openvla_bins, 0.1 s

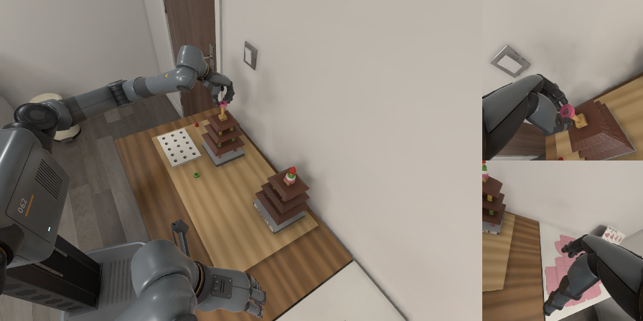R -23 282 505, -5 64 76, 100 8 0, 96, tips 17 -13 122, 29 106 123, 6 107 125, -18 107 121. L -73 -231 922, -3 62 78, -78 47 -41, 24, tips 16 -26 124, 26 -69 124, 6 -65 124, -13 -42 58. Base. Camera 1664, 5 -64 -77

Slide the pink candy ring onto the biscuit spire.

128 128 128 128 128 128 255 128 128 128 128 128 128 128 128 128 128 128 128 128 129 129 128 128 128 26 128 128 128 128 128 128 128 128 128 128 128 128 128 128 128
